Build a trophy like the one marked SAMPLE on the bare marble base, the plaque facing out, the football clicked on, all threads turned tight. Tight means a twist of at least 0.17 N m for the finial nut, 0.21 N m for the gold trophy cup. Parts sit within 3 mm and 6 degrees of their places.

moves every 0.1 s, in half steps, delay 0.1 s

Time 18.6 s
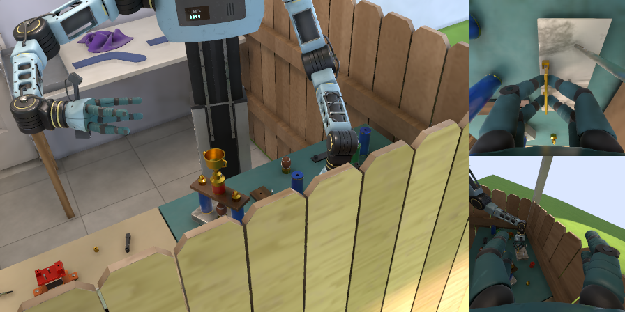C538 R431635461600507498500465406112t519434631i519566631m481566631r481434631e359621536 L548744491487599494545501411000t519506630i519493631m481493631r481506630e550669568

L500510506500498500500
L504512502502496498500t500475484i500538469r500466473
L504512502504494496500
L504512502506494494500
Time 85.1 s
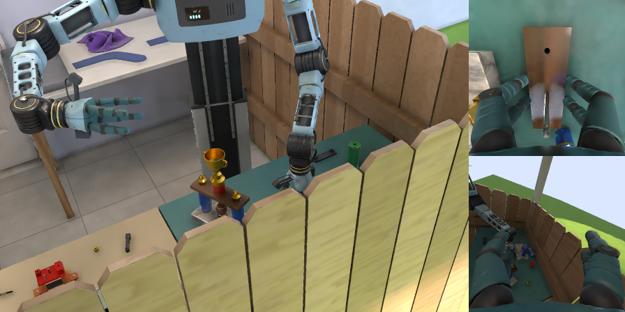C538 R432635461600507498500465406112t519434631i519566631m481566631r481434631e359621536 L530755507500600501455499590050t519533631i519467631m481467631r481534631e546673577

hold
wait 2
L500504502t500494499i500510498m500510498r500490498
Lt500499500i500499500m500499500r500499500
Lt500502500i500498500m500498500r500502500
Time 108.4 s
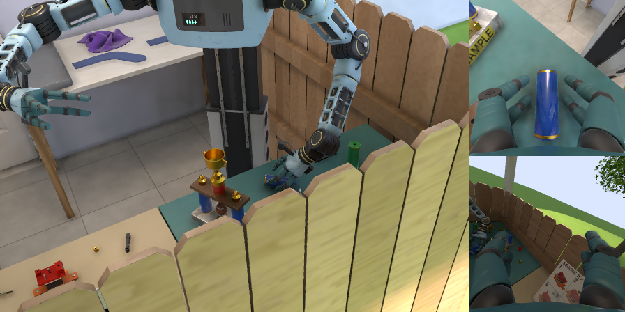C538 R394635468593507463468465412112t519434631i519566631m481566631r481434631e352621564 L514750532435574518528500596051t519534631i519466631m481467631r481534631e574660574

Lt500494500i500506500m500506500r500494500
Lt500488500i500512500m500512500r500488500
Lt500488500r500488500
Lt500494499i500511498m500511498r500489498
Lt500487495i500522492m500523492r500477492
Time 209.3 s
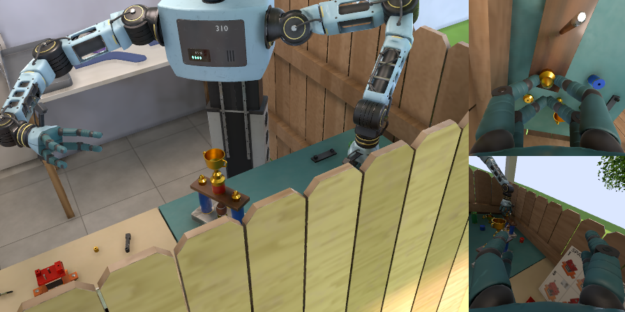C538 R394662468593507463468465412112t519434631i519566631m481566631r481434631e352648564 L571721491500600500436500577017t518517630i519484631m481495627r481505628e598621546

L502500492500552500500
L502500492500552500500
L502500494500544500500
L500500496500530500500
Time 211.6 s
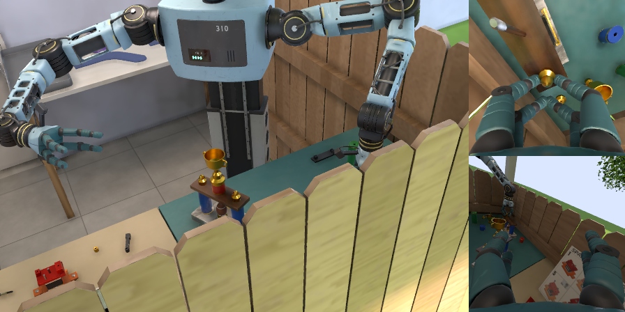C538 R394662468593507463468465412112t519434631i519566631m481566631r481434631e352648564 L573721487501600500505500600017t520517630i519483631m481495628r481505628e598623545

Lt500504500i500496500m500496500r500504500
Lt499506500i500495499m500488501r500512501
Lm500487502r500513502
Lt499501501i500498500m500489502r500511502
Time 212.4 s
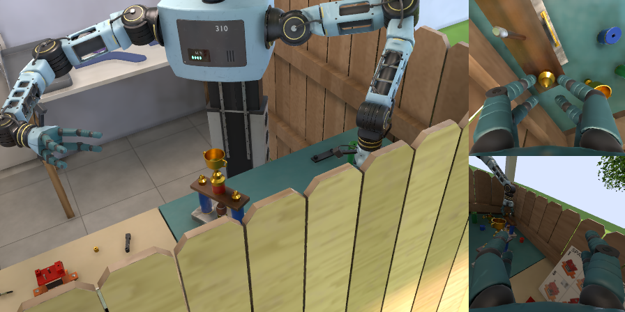C538 R394662468593507463468465412112t519434631i519566631m481566631r481434631e352648564 L572719487500600500506500600030t519523631i519476631m481478631r481522631e598622546

L500398504r500501500
L500396502
L500396502
L500396502
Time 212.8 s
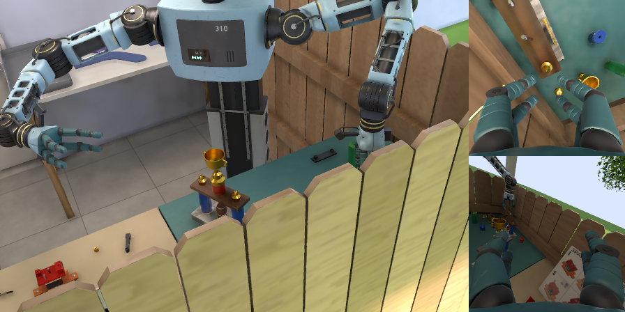C538 R394662468593507463468465412112t519434631i519566631m481566631r481434631e352648564 L572703488501600500506500600030t519523631i519476631m481478631r481523631e596614551

L500394502500500502500
L500394502
L500394504
L500396504
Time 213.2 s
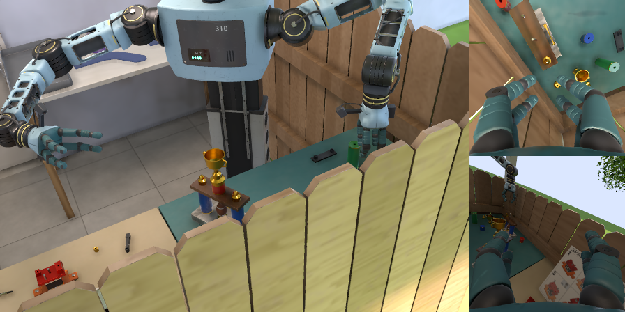C538 R394662468593507464468465412112t519434631i519566631m481566631r481434631e352648564 L572686487500600499506501600030t519523631i519476631m481478631r481523631e595608557

L500396502
L500396502
L500400502
L500428504
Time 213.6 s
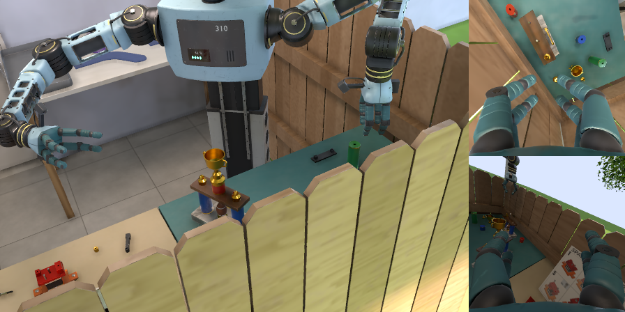C538 R394662468593507463468465412112t519434631i519566631m481566631r481434631e352648564 L572669487500600499506501600030t519523631i519476631m481477631r481523631e593606561

hold
hold
hold
L500500502
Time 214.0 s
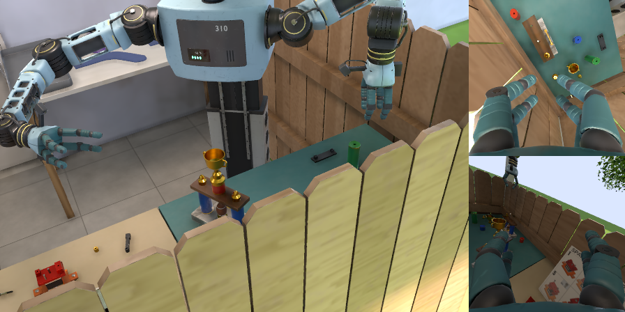C538 R394662468593507463468465412112t519434631i519566631m481566631r481434631e352648564 L572659488500600500506500600030t519523631i519476631m481477631r481523631e593605562

hold
hold
L494504496500504500500
L480510488500512498500
L464518477500520498500
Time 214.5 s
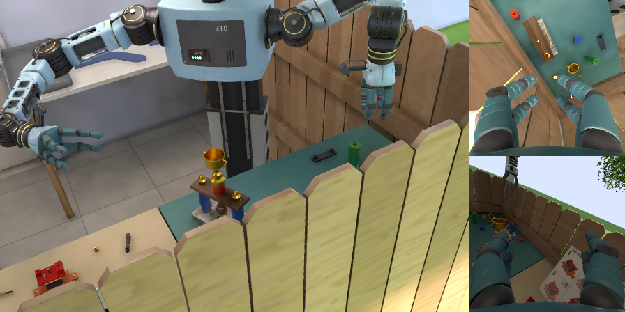C538 R394662468593507463468465412112t519434631i519566631m481566631r481434631e352648564 L571659487500600500506500600030t519523631i519476631m481477631r481523631e593605561

L445526467500530500500e515538438
L429534461498536502500e517558424
L415540458496540506500e516578414
L409544458492540512500e514600416
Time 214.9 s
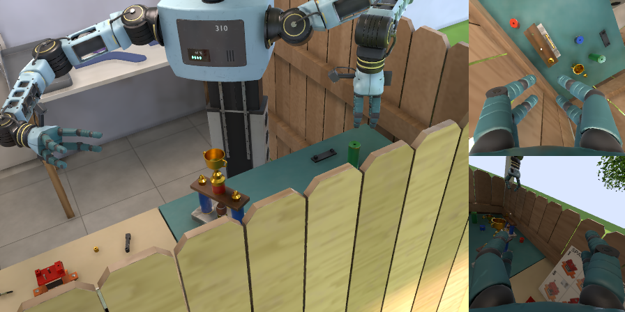C538 R394662468593507463468465412112t519434631i519566631m481566631r481434631e352648564 L564663482501600500521500598030t519523631i519476631m481477631r481523631e595610552

L409546460488536520500e509622422
L419550464487526528500e503644438
Re500498498 L439552471485512532500e497664464
L472554479485496536500e488676494
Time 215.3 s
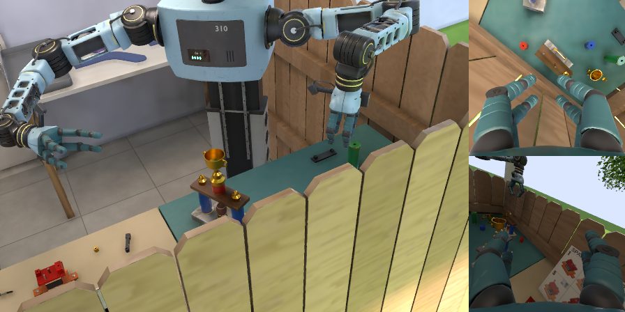C538 R394662468593507463468465412112t519434631i519566631m481566631r481434631e352648564 L549670475492600496540507591030t519523631i519476631m481477631r481523631e597628539

L516562490487478536500e481682534
L564574507491458534500e471672575
L611590532497440528500e462654611
L653604567504424518500e453630639
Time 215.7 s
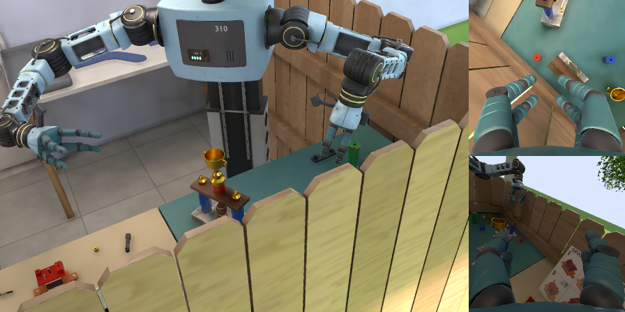C538 R393662468593507463468465412112t519434631i519566631m481566631r481434631e352648564 L547679472472595487531521593030t519523631i519476631m481477631r481523631e594658542

L684612609514414506500e445600659
L699612652524408496500e439568667
L698602690530406487500e435536667
L684582719536410481500
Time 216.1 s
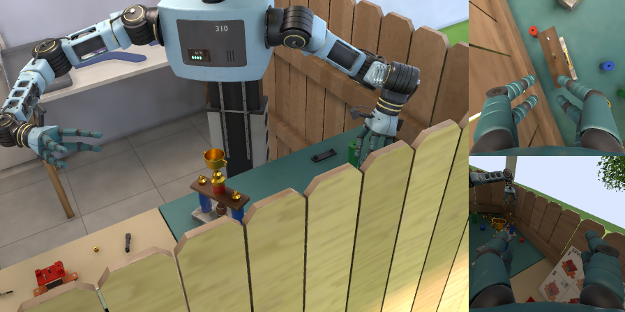C538 R394662468593507464468465412112t519434631i519566631m481566631r481434631e352648564 L574696485471593478485518597030t519523631i519476631m481477631r481523631e585678567

L662558731538418477500
L632534726538428475500
L600514702536440477500
L571500665530454479500
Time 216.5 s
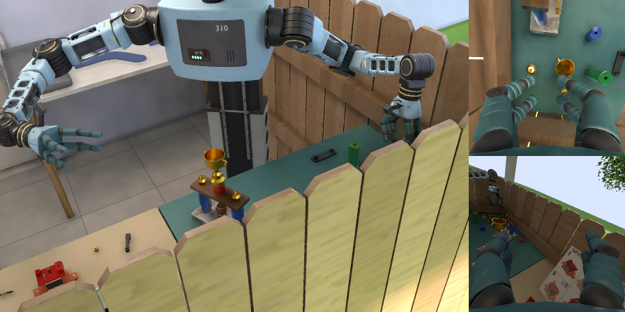C538 R394662469593507464468465412112t519434631i519566631m481566631r481434631e352648564 L603707521489599487442504581030t519523631i519476631m481477631r481523631e574679592

L544496613522470486500
L523496564
L508500526506494496500
L502502506
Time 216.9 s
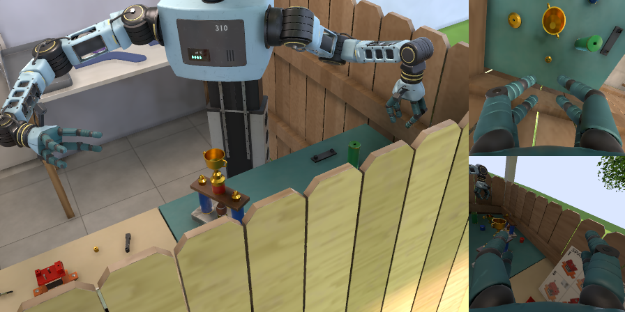C538 R394662469593507464468465412112t519434631i519566631m481566631r481434631e352648564 L612707544499600499426500567030t519523631i519476631m481477631r481523631e567676602

hold
hold
hold
hold
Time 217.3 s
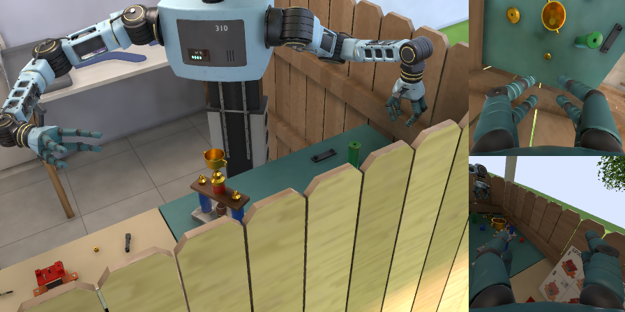C538 R394662468593507463468465412112t519434631i519566631m481566631r481434631e352648564 L613707545500600500426500567030t519523631i519476631m481477631r481523631e567675602

hold
L502502500
hold
L502504500
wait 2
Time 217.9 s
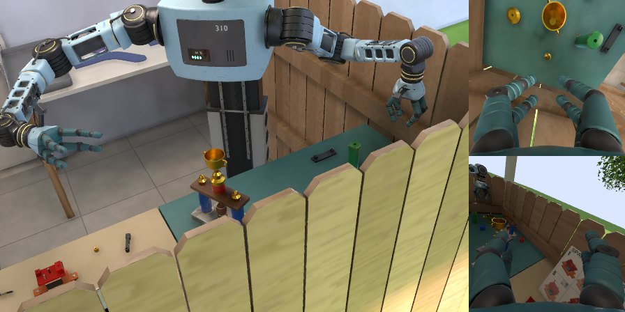C538 R394662468593507463468465412112t519434631i519566631m481566631r481434631e352648564 L613707545500600500426500567030t519523631i519476631m481477631r481523631e567675602

L500502502
hold
L500512502
L500542502
L500576502
L500608502
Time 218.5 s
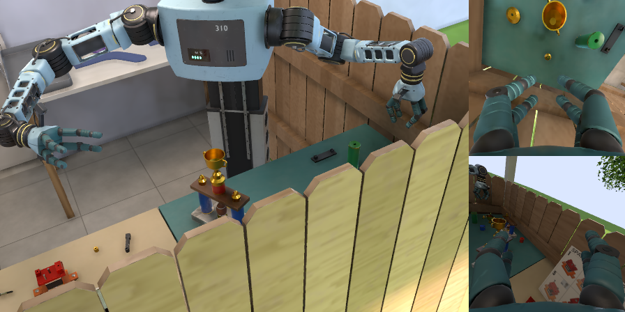C538 R394662468593507463468465412112t519434631i519566631m481566631r481434631e352648564 L613709545500600500426500567030t519523631i519476631m481477631r481523631e567676602

L500626502
L500636504
L498632504
L498614504
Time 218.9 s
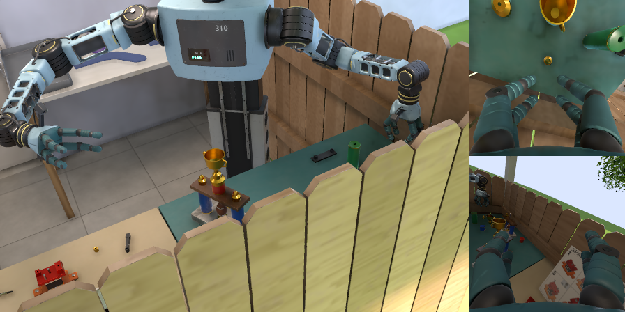C538 R394662468593507463468465412112t519434631i519566631m481566631r481434631e352648564 L613728545499600500426500567030t519523631i519476631m481477631r481523631e563680602

L498590502500500498500
L500556502
L500528502
hold
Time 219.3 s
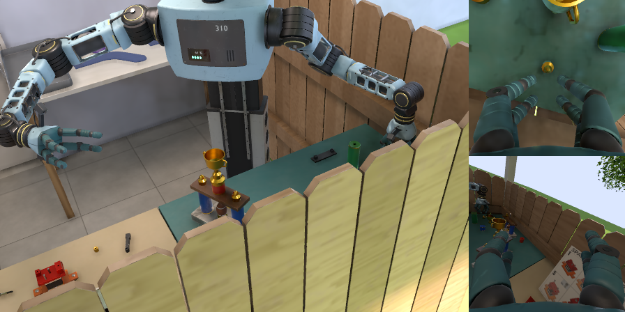C538 R394662468593507463468465412112t519434631i519566631m481566631r481434631e352648564 L613744545500600500426500567030t519523631i519476631m481477631r481523631e560683600

hold
hold
L496516500t500503500i500498500m500496500r500503500
L494532500
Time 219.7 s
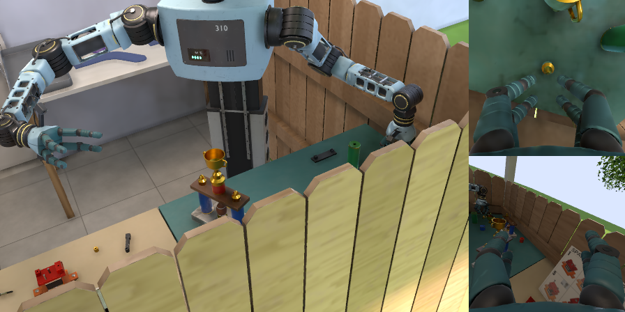C538 R394662468593507463468465412112t519434631i519566631m481566631r481434631e352648564 L613745545500600500426500567030t519523631i519476631m481477631r481523631e560683600

L494546500i500498500m500497500
L496554500
L498550500
L500544500
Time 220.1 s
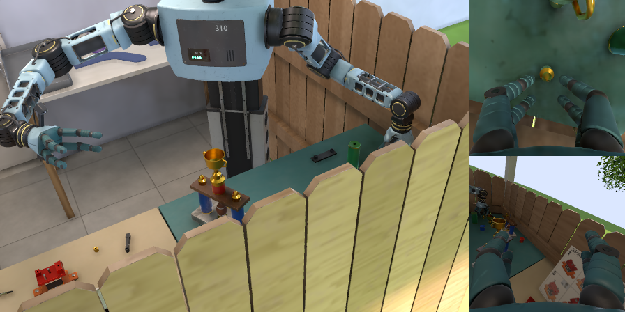C538 R394662468593507463468465412112t519434631i519566631m481566631r481434631e352648564 L612752545500600500426500567035t519526631i519474631m481474631r481526631e559685598

L500528502
hold
hold
hold
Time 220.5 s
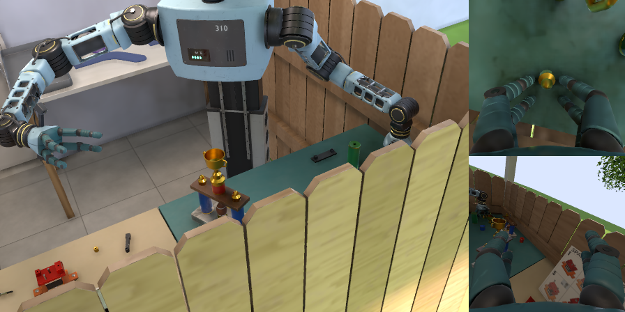C538 R394662468593507463468465412112t519434631i519566631m481566631r481434631e352648564 L612756545500600500426500567035t519526631i519474631m481474631r481526631e559686597

hold
Lt500488500i500512500m500512500r500488500
hold
Lt500492500i500509500m500509500r500492500
Lt500492497i500514495m500512495r500488495
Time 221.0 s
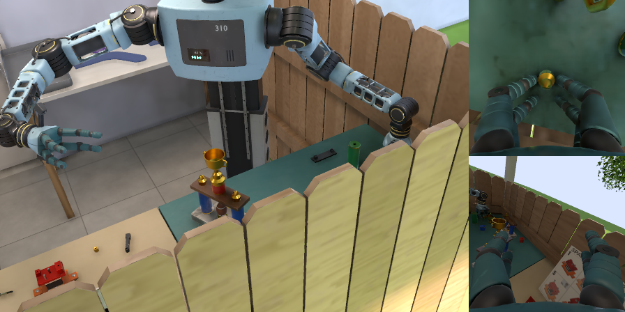C538 R393662469593507463468465412112t519434631i519566631m481566631r481434631e352648564 L612756545500600500426500567021t519518631i519480631m481481631r481518631e559686597

Lt500484492i500526487m500522488r500478488
Lt500478488i500535480m500529482r500471482
Lt500479489m500520487r500479487
L500504502t500478490i500535481m500520489r500480489
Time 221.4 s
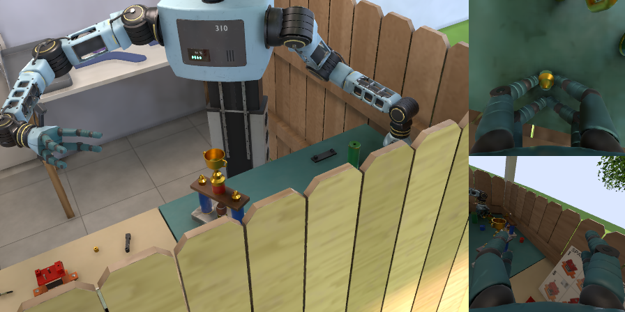C538 R394662468593507463468465412112t519434631i519566631m481566631r481434631e352648564 L612756545500600500426500567018t519516630i519482631m481495626r481505626e558686597

L500488500500502498500
L498458498498504490500m500520488r500480488
L492426484496510482500
L483404464496518476500
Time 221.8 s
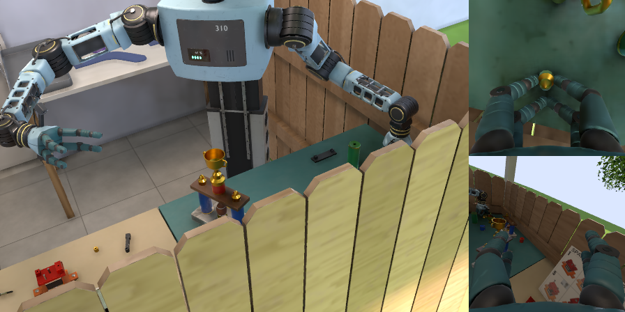C538 R394662468593507463468465412112t519434631i519566631m481566631r481434631e352648564 L612754544502600500426502567017t519516630i519482631m481495627r481505627e558685598

L475396442496528482500
L469394427498534492500
L466398419502540504500
L466400415506544512500
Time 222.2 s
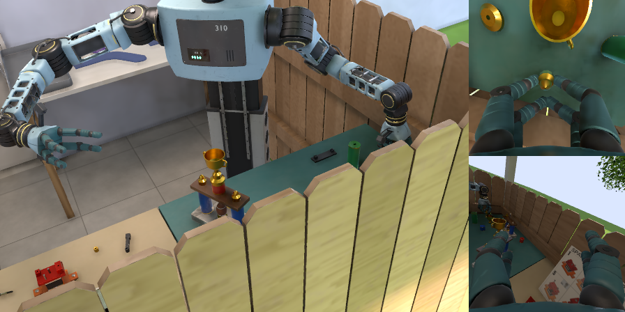C538 R393662469593507463468465412112t519434631i519566631m481566631r481434631e352648564 L608737537512599496436511576017t519516630i519482631m481495627r481505627e558683601

L466400413506548514500
L466400411508550514500
L466398413506554512500e599458426
L464398413506556510500e601444424
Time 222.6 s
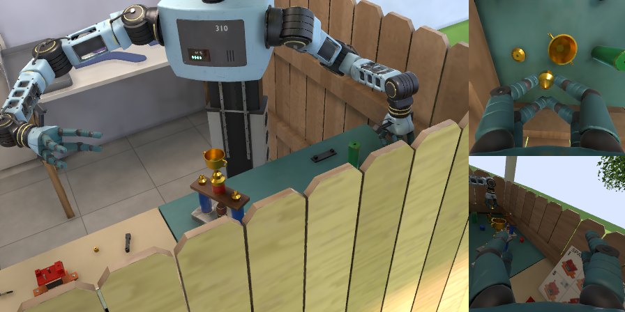C538 R394662468593507463468465412112t519434631i519566631m481566631r481434631e352648564 L603721522506600497457505590017t519516630i519482631m481495627r481505627e571680593

L460402413504558508500e597428422
L450408411504560506500e588424416
L436420411502560504500
L420434413500560502500
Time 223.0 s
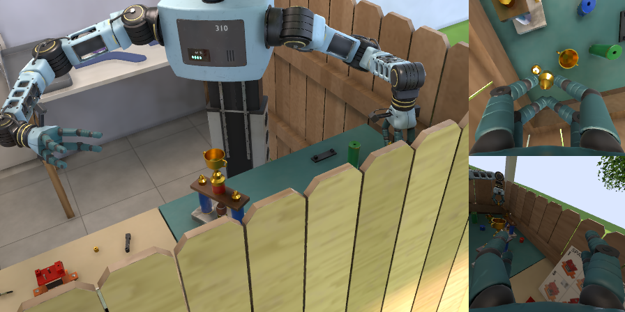C538 R394662468593507463468465412112t519434631i519566631m481566631r481434631e352648564 L596704508501600500487500599017t519516630i519482631m481495627r481505627e587670581

L404452416500560502500
L392470422500560502500
L385484428498558502500
L381492432496556502500
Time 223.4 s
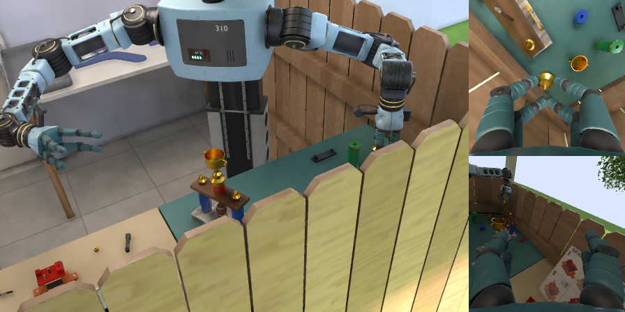C538 R394662468593507463468465412112t519434631i519566631m481566631r481434631e352648564 L582695493501600501521499598017t519516630i519482631m481495627r481505627e595662566

L379496434496554500500e520414398
L377500434494552500500t500479491i500535480
L377508436494550500500
L381518436494546502500
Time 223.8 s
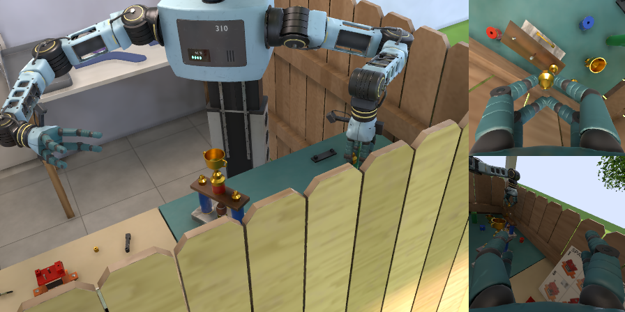C538 R394662468593507463468465412112t519434631i519566631m481566631r481434631e352648564 L563694482502600499550500587017t519516630i519482631m481495627r481505627e598649549

L399542446496542502500
L423574459500536504500
L452592477502530504500
L476594488504520504500
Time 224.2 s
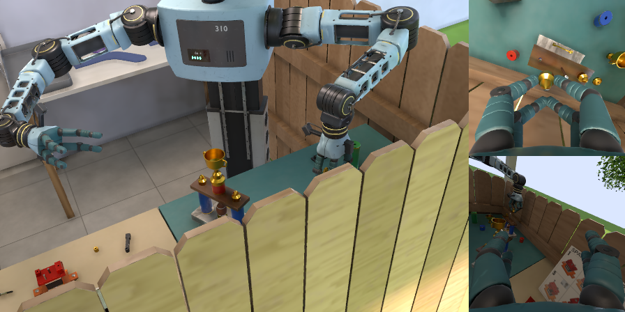C538 R394662468593507463468465412112t519434631i519566631m481566631r481434631e352648564 L545700472502600498569500572017t519516630i519482631m481495627r481505627e593628530

L492574496502512504500
Le486490480
L500520502
hold
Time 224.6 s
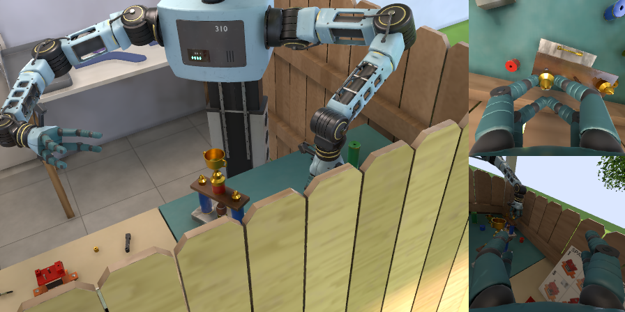C538 R394662468593507463468465412112t519434631i519566631m481566631r481434631e352648564 L542713471500600500576499566017t519516630i519482631m481495627r481505627e588624522

hold
hold
hold
L500508502
L498514504
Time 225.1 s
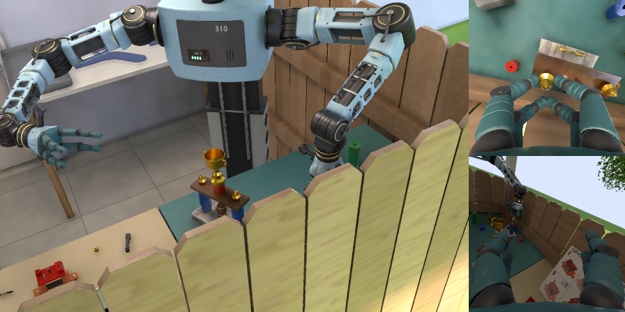C538 R394662468593507463468465412112t519434631i519566631m481566631r481434631e352648564 L542713471500600500576500565017t519516630i519482631m481495627r481505627e588624521

L498520504e488488486
L498522504e486486484
L500520504
L500518502
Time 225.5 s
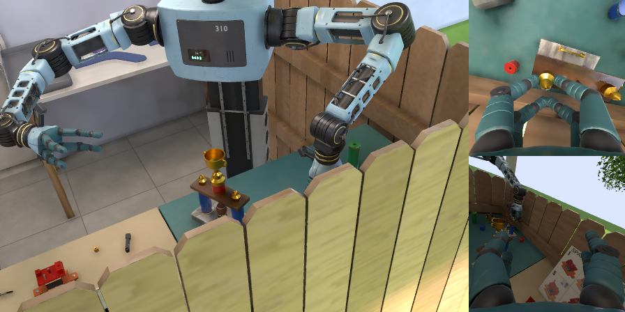C538 R394662468593507463468465412112t519434631i519566631m481566631r481434631e352648564 L542716471500600500576500565017t519516630i519482631m481495627r481505627e586623520

L500516502
L502514502
L500512502
L500510502
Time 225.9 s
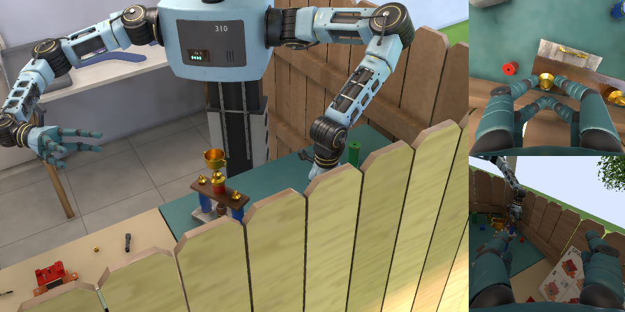C538 R394662468593507463468465412112t519434631i519566631m481566631r481434631e352648564 L542719471500600500576500565017t519516630i519482631m481495627r481505627e585622518

hold
hold
hold
hold
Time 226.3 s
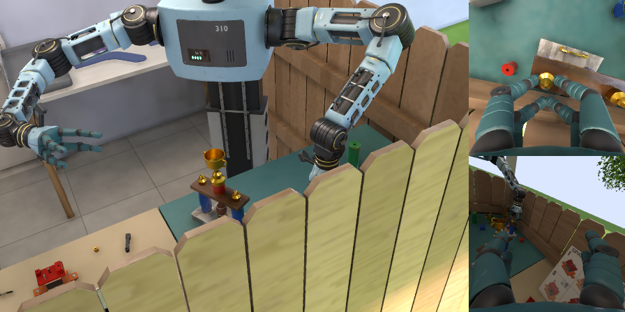C538 R394662468593507463468465412112t519434631i519566631m481566631r481434631e352648564 L542720471500600500576500565017t519516630i519482631m481495627r481505627e585622518

L500506502
L500508502500502500500
L498508500500508500500
L496504500500518500500
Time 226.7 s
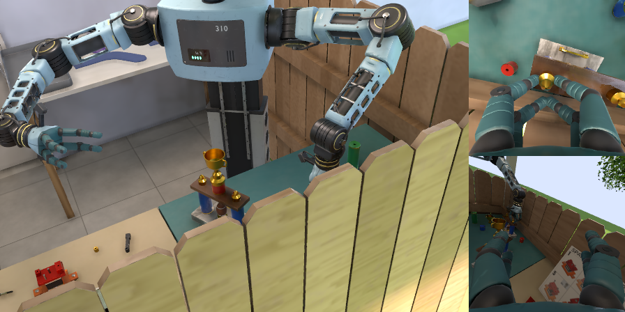C538 R394662468593507463468465412112t519434631i519566631m481566631r481434631e352648564 L542720471500600500576500565017t519516630i519482631m481495627r481505627e585623518

L494504500500538500500e484482486
L492504498500556500500
L490504496500570500500
L488502498500576500500
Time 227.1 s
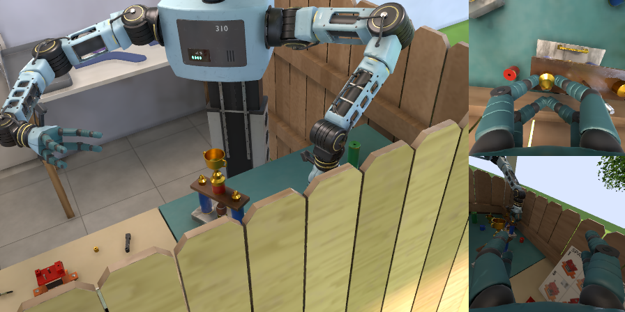C538 R394662468593507463468465412112t519434631i519566631m481566631r481434631e352648564 L541720470500600500586500551017t519516630i519483631m481495627r481505627e583621516

L488500500500578500500
L488496500500574500500
L492496502500554500500
hold
